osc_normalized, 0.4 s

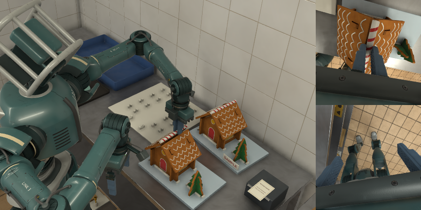R 336 -108 1170, 0 0 -100, 0 -100 0, 110. L 440 277 1063, -1 -1 -100, 84 -54 0, 12. Base. Camera 634 -852 2061, -19 77 -61, 97 26 2

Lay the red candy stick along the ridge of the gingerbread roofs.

[0.000, 0.000, 0.000, 0.000, 0.000, 0.000, -1.00, -0.005, 0.007, -0.048, 0.014, -0.002, -0.001, 0.82, 0.000, 0.000, 0.000]
